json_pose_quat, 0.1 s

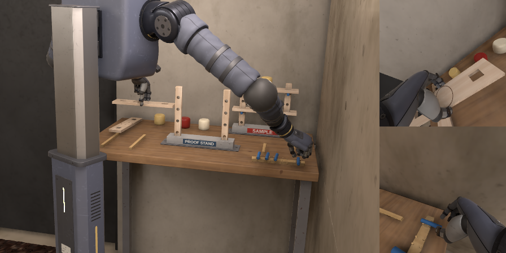R 545 -446 54, 44 20 -88, 43 -90 1, 10, tips 15 29 124, 15 65 125, 6 44 75, -10 40 66, -21 39 59. L 541 330 133, 0 0 -100, -91 -42 0, 52, tips 14 -13 124, 23 -80 125, 6 -81 125, -10 -43 56, -22 -42 51. Base. Camera -997 -1102 585, 77 58 -26, 61 -79 3
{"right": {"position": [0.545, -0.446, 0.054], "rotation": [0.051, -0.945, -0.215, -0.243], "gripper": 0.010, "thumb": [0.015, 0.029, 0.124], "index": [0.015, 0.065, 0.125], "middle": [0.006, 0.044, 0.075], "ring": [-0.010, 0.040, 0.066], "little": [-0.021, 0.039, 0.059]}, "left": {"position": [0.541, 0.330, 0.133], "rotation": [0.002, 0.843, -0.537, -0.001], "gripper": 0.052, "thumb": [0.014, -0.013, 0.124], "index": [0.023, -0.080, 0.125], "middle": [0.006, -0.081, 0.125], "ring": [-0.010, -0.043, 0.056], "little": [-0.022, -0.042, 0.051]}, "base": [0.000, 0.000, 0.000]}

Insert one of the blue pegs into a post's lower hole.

{"right": {"position": [0.546, -0.445, 0.044], "rotation": [0.054, -0.947, -0.210, -0.239], "middle": [0.006, 0.043, 0.074]}, "left": {"gripper": 0.037, "thumb": [0.017, -0.044, 0.118], "index": [0.022, -0.066, 0.123], "middle": [0.006, -0.065, 0.121], "ring": [-0.010, -0.042, 0.056], "little": [-0.021, -0.042, 0.051]}}
